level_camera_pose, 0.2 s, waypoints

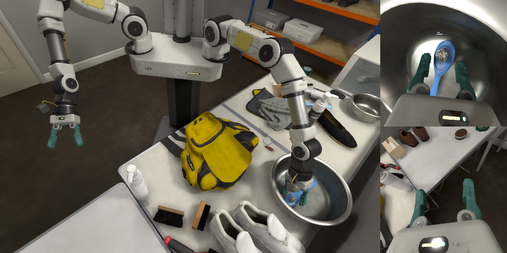R -390 526 370, 10 53 -84, -99 0 -12, 72. L 379 673 262, 6 91 -40, -51 37 78, 48. Camera 703, 2 76 65, 100 -2 0
R403631342510553416401500488072 L595668316506591460449537578048

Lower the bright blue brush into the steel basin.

L595668316506591460449537578052
